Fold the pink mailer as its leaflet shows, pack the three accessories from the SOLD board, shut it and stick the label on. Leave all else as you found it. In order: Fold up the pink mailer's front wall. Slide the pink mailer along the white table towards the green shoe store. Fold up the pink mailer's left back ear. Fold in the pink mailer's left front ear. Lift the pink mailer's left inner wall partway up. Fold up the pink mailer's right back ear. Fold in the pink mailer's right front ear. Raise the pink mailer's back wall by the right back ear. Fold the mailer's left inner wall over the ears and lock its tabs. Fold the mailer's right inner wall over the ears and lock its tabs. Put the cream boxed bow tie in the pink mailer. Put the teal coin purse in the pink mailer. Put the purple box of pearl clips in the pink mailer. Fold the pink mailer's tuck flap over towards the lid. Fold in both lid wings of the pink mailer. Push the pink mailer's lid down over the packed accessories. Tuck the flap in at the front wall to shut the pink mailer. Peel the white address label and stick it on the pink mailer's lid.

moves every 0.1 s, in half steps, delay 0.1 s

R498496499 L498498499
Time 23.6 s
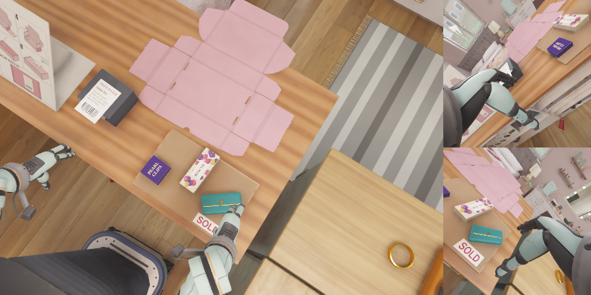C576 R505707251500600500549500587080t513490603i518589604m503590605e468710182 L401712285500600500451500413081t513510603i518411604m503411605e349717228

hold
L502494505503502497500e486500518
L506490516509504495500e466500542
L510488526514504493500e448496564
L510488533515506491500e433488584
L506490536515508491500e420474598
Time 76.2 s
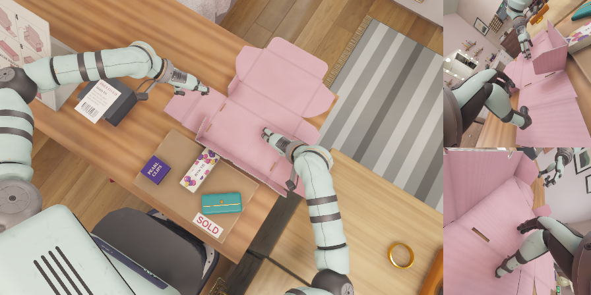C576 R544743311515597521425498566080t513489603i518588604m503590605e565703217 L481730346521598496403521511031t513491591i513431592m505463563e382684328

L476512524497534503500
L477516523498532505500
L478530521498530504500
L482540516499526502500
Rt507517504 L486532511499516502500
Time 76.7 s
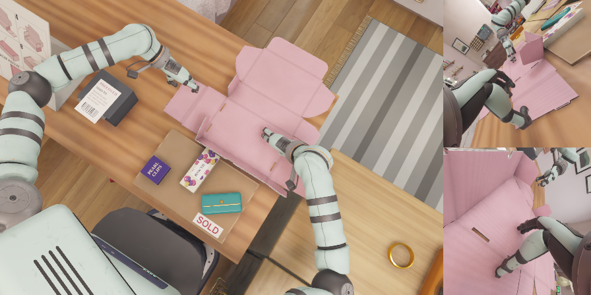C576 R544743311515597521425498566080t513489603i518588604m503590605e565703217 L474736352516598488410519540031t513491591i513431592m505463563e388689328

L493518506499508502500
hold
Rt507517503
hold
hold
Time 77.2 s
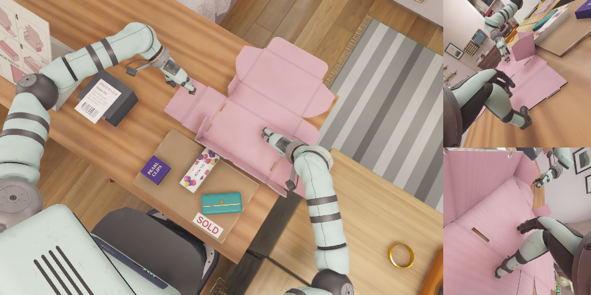C576 R544743311515597521425497566080t513489603i518588604m503590605e565703217 L473740353515598487413519545031t513491591i513431592m505463563e391692328

L501514503
L503528503
L504526500
Rt508518504 L505518498
L511510494
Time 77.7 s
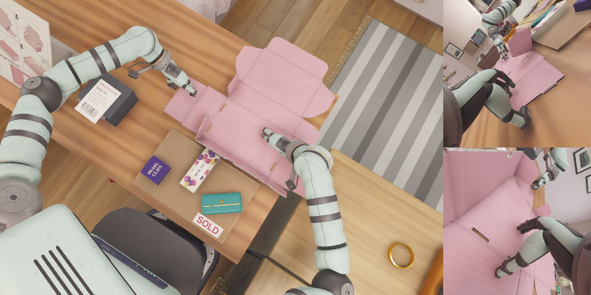C576 R544743311515597521425498566080t513489603i518588604m503590605e565703217 L473745353515598487413519545031t513491591i513431592m505463563e392694327

L517504492
L514504493
L508504497498500499500t499500500
L505500498493500486500t499499500
L503496499486500472500t499498500
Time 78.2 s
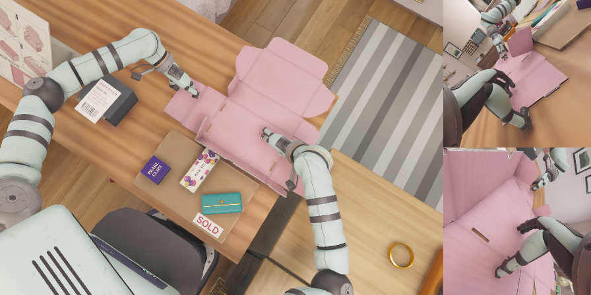C576 R544743312515597521425497566080t513489603i518588604m503590605e564703217 L475744352518597486413523545033t513492591i513431592m505463563e393695326

L502494501482500466500
L503492499484502467500e504544480
L506486496485502474500t499497499e509542480
Ri503486503 L511478496489500480500t498497499e507530484
L512470492492498483500t499496499e504524486
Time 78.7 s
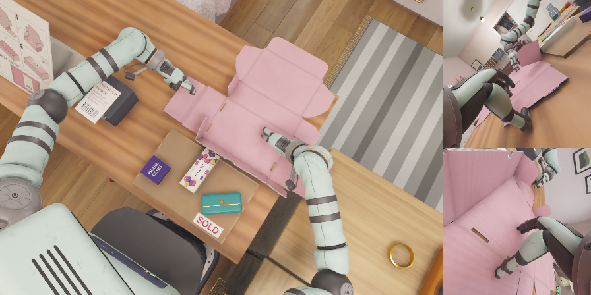C576 R544743312515597521425497566080t513489603i518587604m503590605e565703217 L475740352541587474422549540034t514493592i513431592m505463563e393704322

L516466488491498485500t498495499e502524486
Rt507518504 L520466485492498488500t499494498e501522487
L522462484494496489500
Rt507517504 L527458479495492491500t500495499
L531456474499490493500t501497499
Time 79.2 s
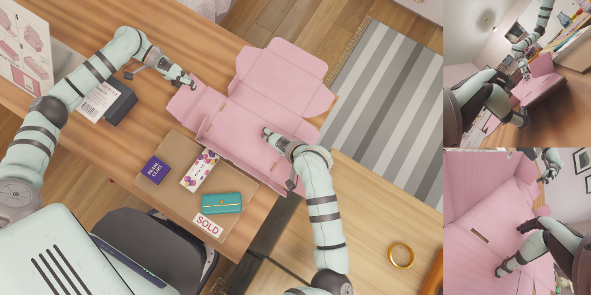C576 R543743312515597521425497566080t513490603i518587605m503590605e565703217 L478730349551581472426558534029t511488590i513431592m505463563e391708320

Rt507516503 L535454470500488496500
Rt507515503 L538454469501484498500t503501500
L540458467503484499500
L544462465502486501500t502502500
Rt507514503 L548466464502486501500t502502500
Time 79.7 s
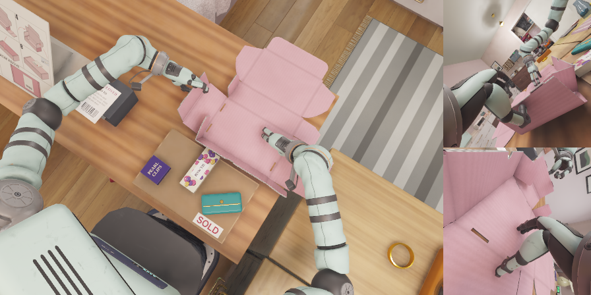C576 R544743312515597521425498566080t513490603i518587604m503590605e565703217 L488718340555581480423558525029t513488590i513431592m505463563e387708319

L550470465502486501500
L554476467502488501500t501502500
Rt506513503 L547486473503488499500
L496502505502492501500t500502500
Rt506512503 L442514538501500503500
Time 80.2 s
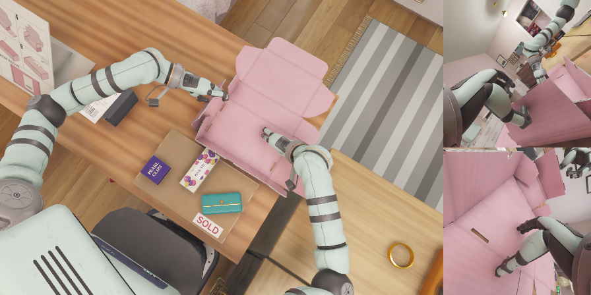C576 R544743312515597521425498566080t513490603i518587604m503590605e565703217 L498713334556582488420557518030t514490591i513431592m505463563e390706321

L431504548502508510500
L446488544504514517500t500501500
L469486530504512515500
L485492515502506510500
L495496507t499499500
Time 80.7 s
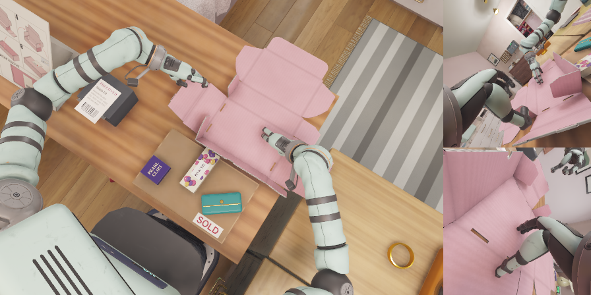C576 R543743312515597521425497566080t513490603i518587605m503590605e565703217 L484713344547587487416549526032t513492591i513431592m505463563e384701323

hold
Ri504487503 L502498501
hold
R503524497 L505498498501498503500t500502502i500497503
R505506498 L519494486505488509500t500508508i500491510
R512484499 L535488474511478516500t501511512i500486513
